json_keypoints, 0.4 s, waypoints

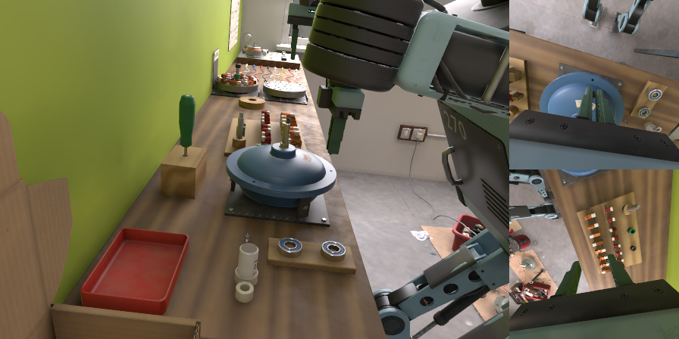R 398 -334 252, 0 1 -100, 100 -5 0, 50. L 344 -27 129, 1 -1 -100, -5 100 -1, 8. Base. Camera 484 689 387, 1 -91 -42, -99 -5 9
{"right": {"points": [397.8, -336.0, 372.4, 363.3, -332.7, 252.3, 433.0, -335.9, 252.5]}, "left": {"points": [343.6, -25.9, 248.5, 343.7, -13.3, 128.4, 345.1, -41.0, 128.7]}, "base": [0.0, 0.0, 0.000]}

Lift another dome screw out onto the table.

{"right": {"points": [398.3, -335.5, 372.4, 363.8, -332.2, 252.3, 433.5, -335.4, 252.5]}, "left": {"points": [408.3, 21.3, 267.8, 404.4, 29.5, 147.7, 412.7, 11.2, 147.9]}}
